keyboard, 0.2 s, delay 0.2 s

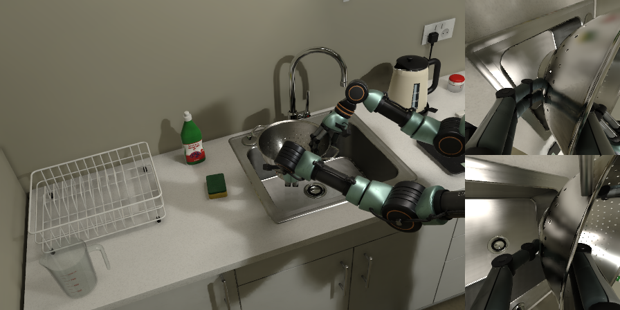R 185 983 1213, -54 82 -19, -78 -57 -25, 0, tips 0 -9 145, 12 8 147, -12 8 147. L 88 980 1097, 6 80 59, 13 -60 79, 0, tips 0 9 145, 12 -4 146, -12 -5 146. Camera 2021, -7 62 78, 99 10 0

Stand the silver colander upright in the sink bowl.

R> r1 k1 j1 L> r2 s1 thumb 0 8 2 index 0 -6 2 middle 0 -7 2
